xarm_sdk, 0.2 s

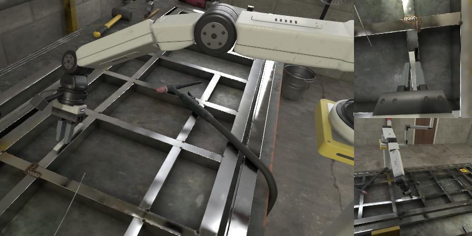R 732 111 815, -1 47 -88, 100 2 0, 11. Camera 350 510 1318, 19 -76 -62, -93 -34 13
arm.set_servo_cartesian([731.8, 110.6, 815.2, 179.9, -27.8, 91.4])
arm.set_gripper_position(138)

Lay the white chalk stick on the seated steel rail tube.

arm.set_servo_cartesian([734.2, 109.5, 807.8, 180.1, -28.1, 89.8])
arm.set_gripper_position(101)
